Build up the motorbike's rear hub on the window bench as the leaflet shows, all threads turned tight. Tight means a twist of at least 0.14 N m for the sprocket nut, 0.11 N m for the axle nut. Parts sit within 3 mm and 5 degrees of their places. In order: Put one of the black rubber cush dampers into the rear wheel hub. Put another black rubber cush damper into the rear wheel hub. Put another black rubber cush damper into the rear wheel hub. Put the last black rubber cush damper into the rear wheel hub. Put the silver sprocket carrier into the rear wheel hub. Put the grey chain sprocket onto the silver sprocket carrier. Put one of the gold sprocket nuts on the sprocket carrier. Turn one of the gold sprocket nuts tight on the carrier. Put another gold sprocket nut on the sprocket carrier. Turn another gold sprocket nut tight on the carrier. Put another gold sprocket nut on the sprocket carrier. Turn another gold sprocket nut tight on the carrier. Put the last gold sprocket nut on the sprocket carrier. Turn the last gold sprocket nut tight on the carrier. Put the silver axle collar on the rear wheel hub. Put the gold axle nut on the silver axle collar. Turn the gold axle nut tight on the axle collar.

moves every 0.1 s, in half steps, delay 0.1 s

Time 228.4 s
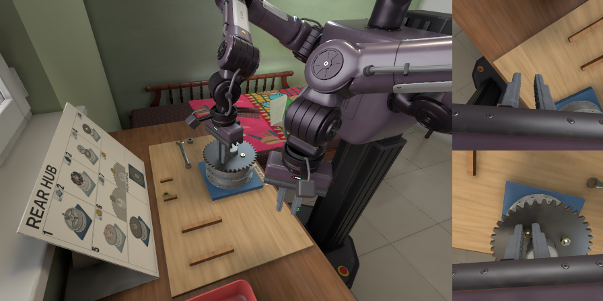C538 R495608381500600500458500591012e502514451 L529598329500600500405500530019e591506293

R502498504500516500500
R502498500500434500500
R504500498500396500500
R506500499500390500500e516472486
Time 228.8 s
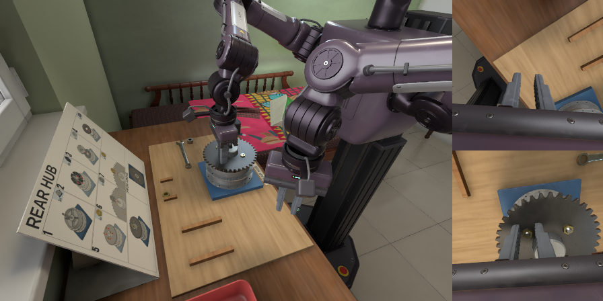C538 R495608381500600500452500588018e503513451 L529598329500600500405500530019e591506293

R506498499498392500500
R504498500498392500500
R504498501500390500500
R506498503500390500488
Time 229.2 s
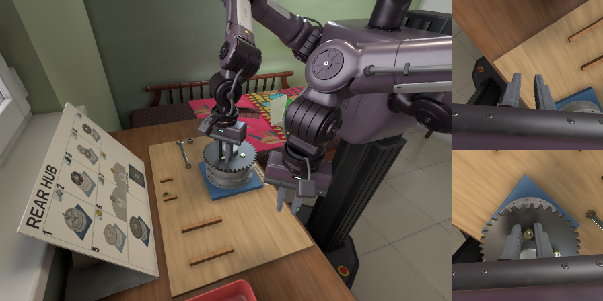C538 R496608380500600500403500523018e507507449 L529598329500600500405500530019e591506293

R506500503500392500500e523472487
R504500503500400500500
R504498503500438500500
R502498504498478500500
